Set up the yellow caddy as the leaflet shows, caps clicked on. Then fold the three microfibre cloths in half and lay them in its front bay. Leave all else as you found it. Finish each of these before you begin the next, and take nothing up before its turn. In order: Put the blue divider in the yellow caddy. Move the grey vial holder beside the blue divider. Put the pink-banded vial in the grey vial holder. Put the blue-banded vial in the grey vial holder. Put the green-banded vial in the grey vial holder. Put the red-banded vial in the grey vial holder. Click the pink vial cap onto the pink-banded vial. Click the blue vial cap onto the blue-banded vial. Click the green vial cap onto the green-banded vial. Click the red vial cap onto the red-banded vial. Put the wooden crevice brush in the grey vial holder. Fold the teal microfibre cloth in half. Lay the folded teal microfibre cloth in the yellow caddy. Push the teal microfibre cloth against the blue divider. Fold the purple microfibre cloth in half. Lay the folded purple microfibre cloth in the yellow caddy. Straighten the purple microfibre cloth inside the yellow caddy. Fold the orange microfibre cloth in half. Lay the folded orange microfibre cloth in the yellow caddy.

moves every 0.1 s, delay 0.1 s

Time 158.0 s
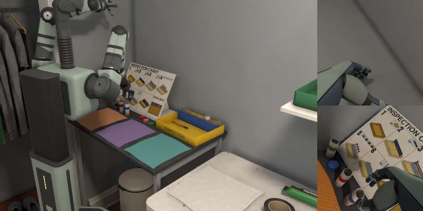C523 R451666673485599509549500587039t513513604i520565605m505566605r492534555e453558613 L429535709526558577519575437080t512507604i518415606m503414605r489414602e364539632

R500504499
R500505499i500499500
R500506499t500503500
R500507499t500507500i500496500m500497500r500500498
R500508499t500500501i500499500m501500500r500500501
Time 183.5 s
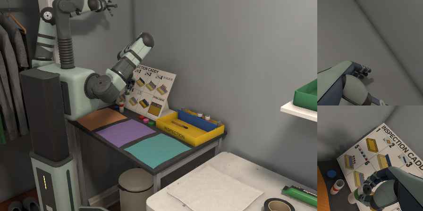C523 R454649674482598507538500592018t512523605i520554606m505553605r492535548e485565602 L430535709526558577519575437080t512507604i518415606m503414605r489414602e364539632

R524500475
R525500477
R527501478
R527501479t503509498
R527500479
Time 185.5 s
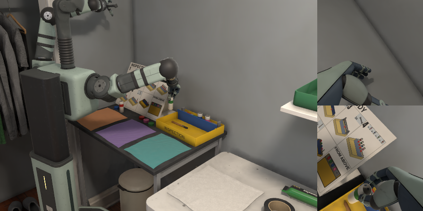C523 R520649643486599509548499588018t512523605i520554606m505554605r492535548e510583550 L430535709526558577519575437080t512507604i518415606m503414605r489414602e364539632

R533498498500504499500
R533497498500505498500
R533497498500505498500
R532499500
R530502504500502499500
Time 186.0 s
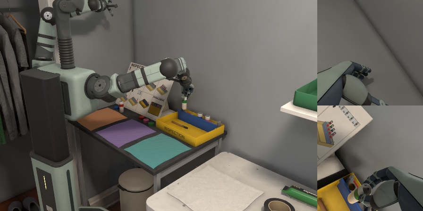C523 R539649642488599510555498584018t512523605i520554606m505554605r492535548e510584552 L430535709526558577519575437080t512507604i518415606m503414605r489414602e364539632

R527507507
R522513508501501500500
R512518506
R504521502
R499518499500500499500t503509498m500498499
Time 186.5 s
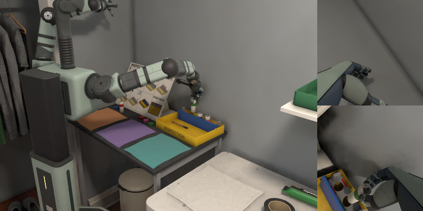C523 R551656646488599510556498583018t512523605i520554606m505554605r492535548e512586560 L430535710526558577519575437080t512507604i518415606m503414605r489414602e364539632

R498512499e503509502
R498506500
hold
hold
hold
hold
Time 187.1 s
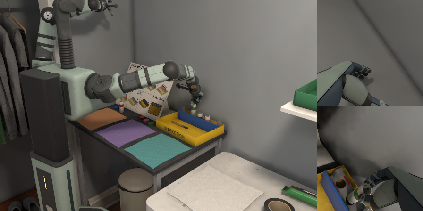C523 R551661646489599510556498583018t514523605i520555606m505553605r492535548e513589561 L430535709526558577519575437080t512507604i518415606m503414605r489414602e364539632

hold
R498498499
R497498500
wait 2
Rt500509498
R498499499
hold
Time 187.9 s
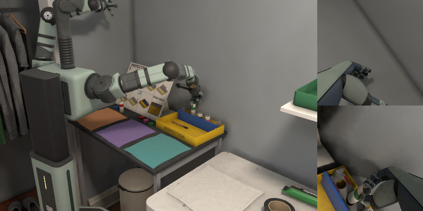C523 R551661646489599510556498583018t513523605i520555606m505553605r492535548e513589561 L430535709526558577519575437080t512507604i518415606m503414605r489414602e364539632

R499500499500500501500
R500501499499500502500
R501502499499500502500
R500502499
R499503500
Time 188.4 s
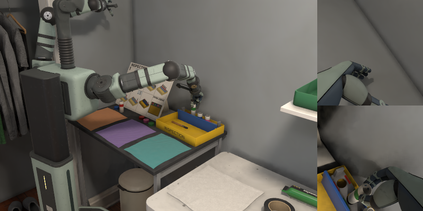C523 R551661645487599509556500583018t512523605i520554606m505554605r492535548e513589562 L430535709526558577519575437080t512507604i518415606m503414605r489414602e364539632

R498503500
R498503499
R499503499
R499503500t503509498
R498503500
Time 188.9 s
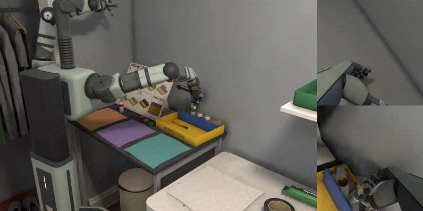C523 R552664645486599509556500583018t512523605i520554606m505554605r492535548e513590562 L430535709526558577519575437080t512507604i518415606m503414605r489414602e364539632

R498503499
R498503499
R499503500
R499503500
R498503500
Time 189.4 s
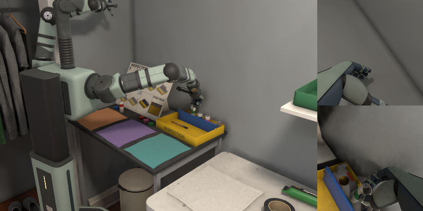C523 R552666645486599509556500583018t513523605i520555606m505554605r492535548e513591563 L430535709526558577519575437080t512507604i518415606m503414605r489414602e364539632

R498504499
R499504499
R499503499
R498502500
R498503500
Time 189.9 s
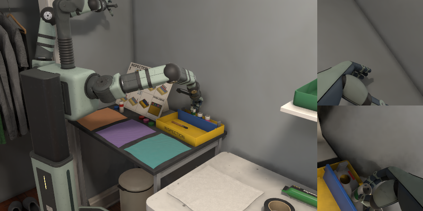C523 R552669645486599509556500583018t513523605i520555606m505554605r492535548e514592563 L430535709526558577519575437080t512507604i518415606m503414605r489414602e364539632

R499503500
R499503499
R498503499
R498503499t501509498
R499503500
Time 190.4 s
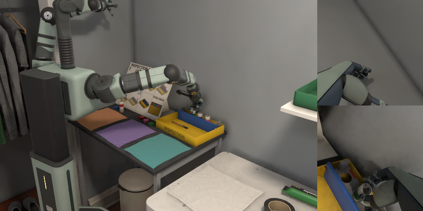C523 R551671645486599509556500583018t513523605i520555606m505554605r492535548e514593564 L430535709526558577519575437080t512507604i518415606m503414605r489414602e364539632

R499504500
R498498499t501510498i499493498
Rt501510497r500501499
R499499500
hold
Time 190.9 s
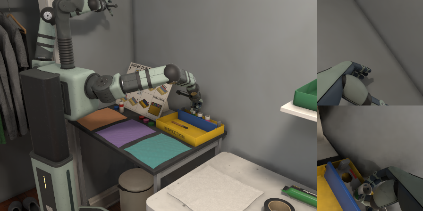C523 R551671645486599509556500583018t513524605i520554606m505553605r492536547e514593564 L430535709526558577519575437080t512507604i518415606m503414605r489414602e364539632

hold
hold
Rt501505499i499496499m500499500
Rt500500501i500499500m500499500
Rt500499500i500501500m500501500
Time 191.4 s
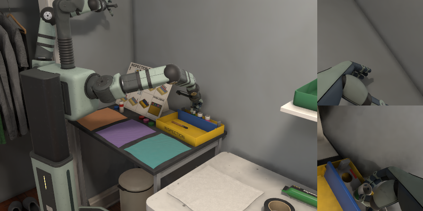C523 R551671645486599509556500583018t513524604i520555606m505554605r492536547e514593564 L430535709526558577519575437080t512507604i518415606m503414605r489414602e364539632

hold
Rt500500499i500501500m500502500
Rt500499500i500502500m500502500
Rt500495500i500506500m500505500
Rt500494500i500507500m500507500r500499504
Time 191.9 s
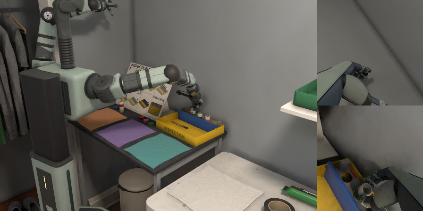C523 R551671646486599509556500583021t512522604i521556606m505555605r492536547e514593564 L430535709526558577519575437080t512507604i518415606m503414605r489414602e364539632

hold
Ri499502499r500499504
Rr500499504
Rr500499504
Rr500499504
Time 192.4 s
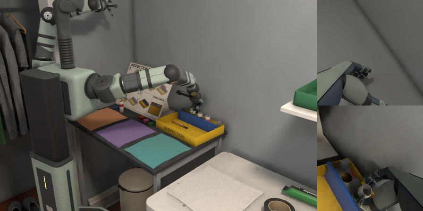C523 R551671646486599509556500583034t512516604i520563605m505562605r492535551e514593564 L430535709526558577519575437080t512507604i518415606m503414605r489414602e364539632

hold
hold
hold
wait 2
R499493499
R498487499
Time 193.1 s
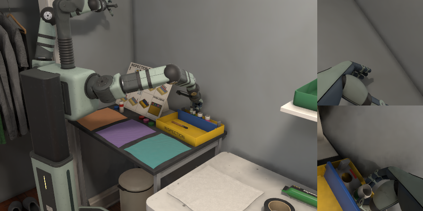C523 R551671645486599509556500583034t512516604i520563605m505562605r492534555e514593564 L430535709526558577519575437080t512507604i518415606m503414605r489414602e364539632

R493481497
R487478495m500501500
R480478494500499500500
R473482495
R466488497500498500500
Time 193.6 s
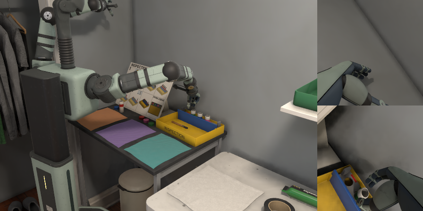C523 R545661644486599510555499583034t512516604i520563605m505563605r492534555e513589559 L430535709526558577519575437080t512507604i518415606m503414605r489414602e364539632

R463493499500497501500t500499500i500501500m500501500
R462495500500497501500
R461496501500497500500t500498500i500501500m500501500
R461496501500497500500
R461495500500497500500i500501500m500501500
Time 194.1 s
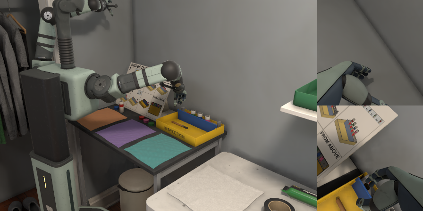C523 R525658643486599509551500586036t512515604i520564605m505564605r492534555e511587553 L430535709526558577519575437080t512507604i518415606m503414605r489414602e364539632

R462495500500497500500e499498500
R462495501500497500500i500502500m500501500
R462496501500497501500
R462496503
R463497506500498500500
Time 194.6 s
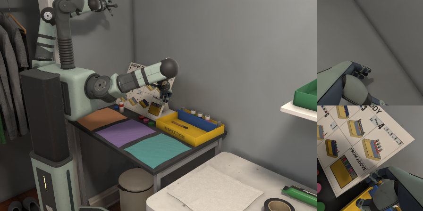C523 R505656644484598509547500588039t512514604i520566605m505565605r492534555e510584553 L430535709526558577519575437080t512507604i518415606m503414605r489414602e364539632

R464499511
R465500515
R466501517
R467501518
R466501518
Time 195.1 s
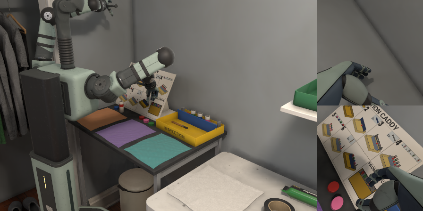C523 R486657651484598508546500589039t512514604i520566605m505565605r492534555e507575568 L430535709526558577519575437080t512507604i518415606m503414605r489414602e364539632

R466501518e486491539
R466501517e484493538
R467501517e481493537
R467501518
R468502519
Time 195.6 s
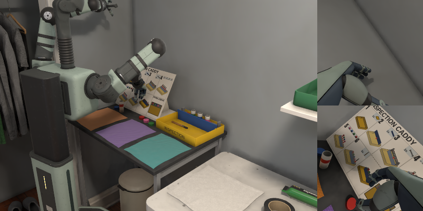C523 R468658660484598507546501589039t512514604i520566605m505565605r492534555e498569588 L430535709526558577519575437080t512507604i518415606m503414605r489414602e364539632

R469503520501500500500
R471505523
R473507524
R474508525
R474508525
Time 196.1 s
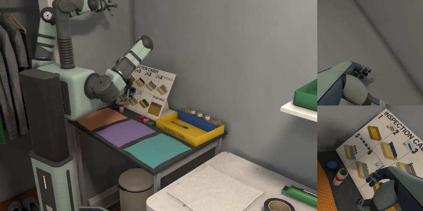C523 R452661673484598508546500589039t512514604i520566605m505565605r492534555e484569607 L430535709526558577519575437080t512507604i518415606m503414605r489414602e364539632

R476508522
R480507519e483512520
R485504514e488510514
R490503509e491507509
R495501504e495504505
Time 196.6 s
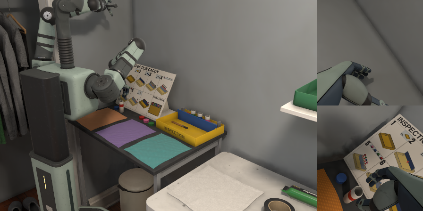C523 R441665683484598508546500589039t512514604i520566605m505565605r492534555e473574618 L429535710526558577519575437080t512507604i518415606m503414605r489414602e364539632

Re499502502
hold
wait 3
R501500499
hold
hold
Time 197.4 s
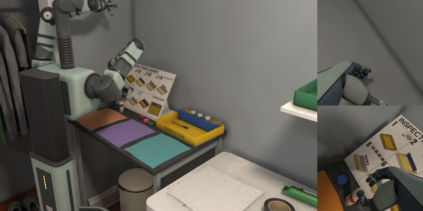C523 R441665684484598508546500589039t512514604i520566605m505565605r492534555e472574619 L429535710526558577519575437080t512507604i518415606m503414605r489414602e364539632

hold
R500501499
R500502499i500499500
R500503499
R500505499t500501500m500499500
R500507499t501504500m500498500
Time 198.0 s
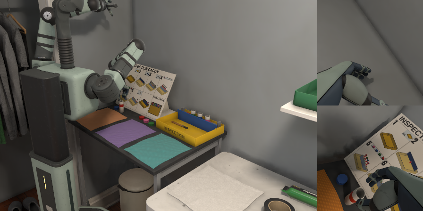C523 R441666684484598508546500589039t512514604i520565605m505565605r492534555e472575620 L429535709526558577519575437080t512507604i518415606m503414605r489414602e364539632

R500507500t501508499i500497500m500496499r500500498
R500507500t500501500i500500501m500499500r500499500
R499507499t500498500i500499500r500500501
R499507499r500500501
R500506499i500499500
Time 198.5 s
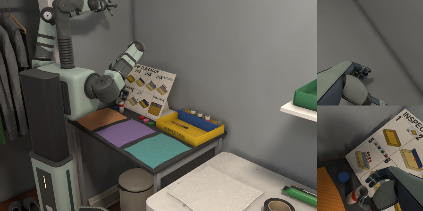C523 R441670684484598508546500589033t513517604i520564605m505563605r492533555e472578621 L429535710526558577519575437080t512507604i518415606m503414605r489414602e364539632

R500504499
R499503499
R499501499500500499500
hold
hold
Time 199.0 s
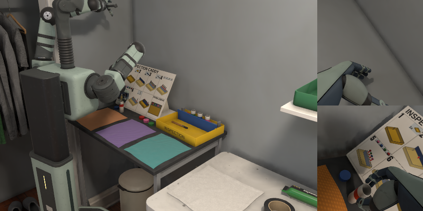C523 R441673684484598508546500589035t513516604i520563605m505563605r492534555e472579622 L429535709526558577519575437080t512507604i518415606m503414605r489414602e364539632

hold
Rt500501500i500498500m500498500
Rt500504500i500495500m500495500
Ri500495500
Rt500504500i500496500m500496500
Rt500502500m500499500
Rt500506499i500497499m500497499r500500499
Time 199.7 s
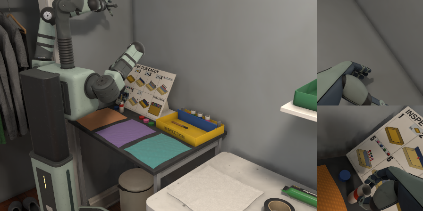C523 R441673685485599508546500589027t513519604i520558605m505559605r492534555e471579622 L429535709526558577519575437080t512507604i518415606m503414605r489414602e364539632

Rt500501500i500498500m500498500r499500500
Rt500503500i500495500m500496500r500500501
Rt500503501m500496501r500500501
Rt500501500i500498500m500496500
Rt500503499m500500499r500500499
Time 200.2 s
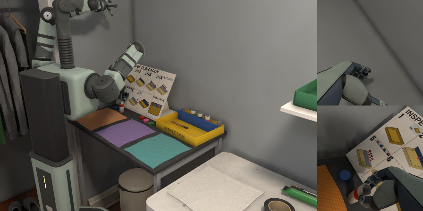C523 R441673685485599508546500589020t513522604i520555606m505554605r492534556e471579622 L429535709526558577519575437080t512507604i518415606m503414605r489414602e364539632

Rt501508498i499497499m500499499r500500498
Rt501510498i499496499m500499499r500500497
Rt501506499
Rt501507498i500494498m500497499r500500498
Rr500500498
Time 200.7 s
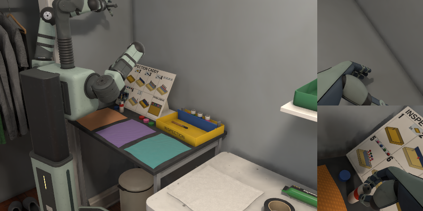C523 R441673685485599508546500589018t513524604i520555606m505554605r492534553e471579622 L429535710526558577519575437080t512507604i518415606m503414605r489414602e364539632

Rr500500498
hold
Ri499495499r500500498
hold
hold
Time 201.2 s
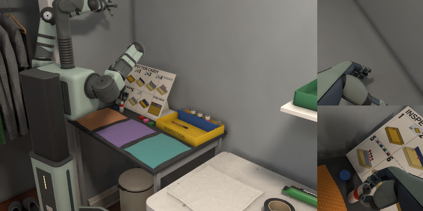C523 R441673685485599508546500589018t513523604i520554605m506553605r492534551e471579622 L429535710526558577519575437080t512507604i518415606m503414605r489414602e364539632

Rr500501498
hold
hold
R500494498
R500488498r500501499
R500482496
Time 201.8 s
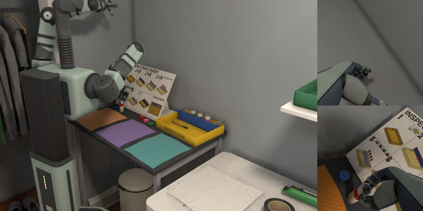C523 R441671684485599508546500589018t513523604i520554605m506553605r492535548e472579622 L429535710526558577519575437080t512507604i518415606m503414605r489414602e364539632

R503479494
R510479488
R516481483
R520484479
R522487477e524492475
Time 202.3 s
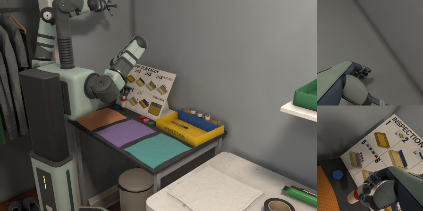C523 R446661679485599508546500589018t513523604i520554605m506553605r492536547e476571615 L429535710526558577519575437080t512507604i518415606m503414605r489414602e364539632

R522487476
R523487476
R524489477
R524492478
R525494479
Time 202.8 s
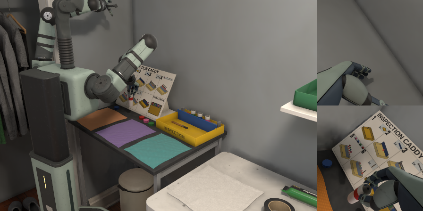C523 R460655666485598508546499589018t513523604i520554605m506553605r492536547e488566599 L430535709526558577519575437080t512507604i518415606m503414605r489414602e364539632

R527496480m500499500
R528497480
R527496480e522510466
R527496480499500501500
R527497480
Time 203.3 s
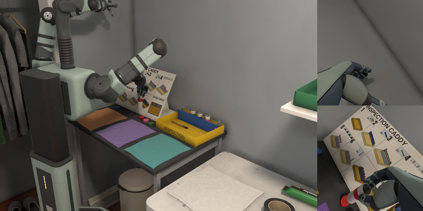C523 R475653656485598508546500589018t513523604i520554605m506554605r492536547e500568581 L430535709526558577519575437080t512507604i518415606m503414605r489414602e364539632

R527497480
R527496481
R527496482
R528497485
R530497492500502499500
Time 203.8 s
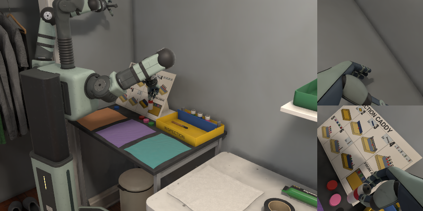C523 R491651646484598508546500589018t513523604i520554605m506554605r492536547e507575561 L430535709526558577519575437080t512507604i518415606m503414605r489414602e364539632

R531497500500503499500
R532497504499503499500
R532497505499503500500
R532497505500503500500
R533497505501503499500t502507499i499494498m500498499
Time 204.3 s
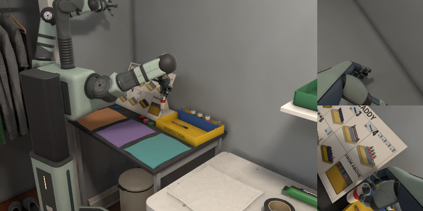C523 R509650647485599508550501587017t512524604i520555606m506553605r492536547e509579556 L430535710526558577519575437080t512507604i518415606m503414605r489414602e364539632

R533497505500503499500
R532497505500503499500
R532497506500503499500t502508498i499493498
R532497506500503499500t502509498e502503510
R532499507e503505513
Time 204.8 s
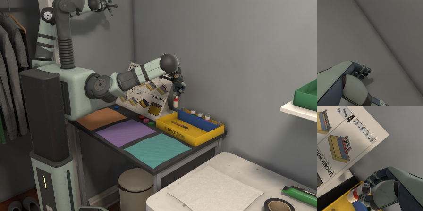C523 R528649650486599509554500584017t513524604i520554605m506552604r492536547e510580558 L430535709526558577519575437080t512507604i518415606m503414605r489414602e364539632

R530502508500502500500m500498499
R526507509
R521513509t502509497
R512519505
R504521501t502510498i498492498
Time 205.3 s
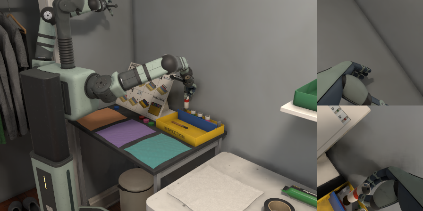C523 R543653655486599509556500583017t513524604i520554605m506552604r492536547e511583567 L430535709526558577519575437080t512507604i518415606m503414605r489414602e364539632

R499517500t502510498
R498512499
R498506499
Rt501510497
R498499500
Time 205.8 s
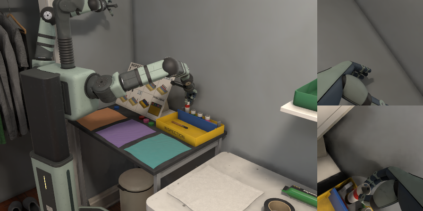C523 R544661655487599509556500583017t513524604i520555606m506552604r492536547e512587569 L430535709526558577519575437080t512507604i518415606m503414605r489414602e364539632

hold
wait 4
R498498500
R497498500
hold
hold
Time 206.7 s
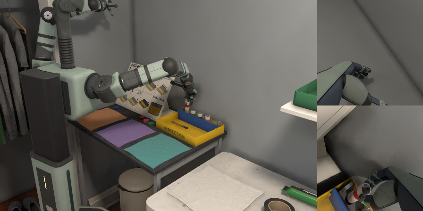C523 R543660655487599509556500583016t513524604i520555606m506552604r492536547e512587569 L430535709526558577519575437080t512507604i518415606m503414605r489414602e364539632

hold
R499500499
R500501499500500501500
R500502499500500502500
R499503499
R498503500
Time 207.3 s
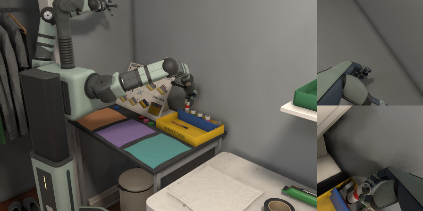C523 R543661655485598509556501583016t513524604i520555606m506552604r492536547e512587569 L430535709526558577519575437080t512507604i518415606m503414605r489414602e364539632

R498503500
R498503500
R498503499
R498503499
R499503499
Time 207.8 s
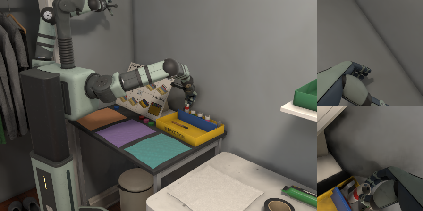C523 R543664655485598509556501583016t513524604i520555606m506552604r492536547e512588570 L430535709526558577519575437080t512507604i518415606m503414605r489414602e364539632

R499503499m499499500
R498503500
R498504500
R498503500
R499503499
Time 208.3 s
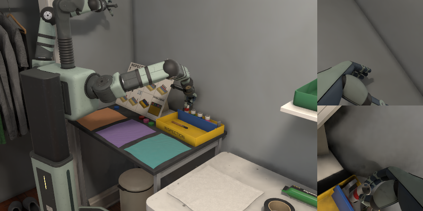C523 R543666655485598509556501583016t513524604i520555606m505553605r492536547e513589570 L430535709526558577519575437080t512507604i518415606m503414605r489414602e364539632

R499503499
R499503499
R498503499
R498503500
R498503500
